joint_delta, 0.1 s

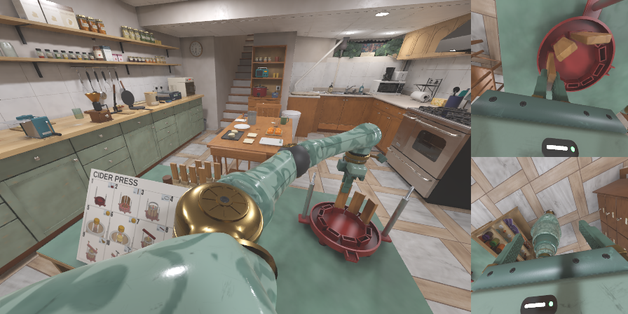R joints 151 93 -120 131 -129 142 -159, 298 -395 270, 0 1 -100, -57 -82 -1, 110. L joints 83 53 -59 44 112 -120 6, 539 566 154, 0 -1 -100, -38 -92 1, 11. Torso joints 343. Base. Head 84 28. Camera 73 91 558, 9 88 -46, 100 -10 0

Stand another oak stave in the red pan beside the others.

L494498501497494511493489 E500500
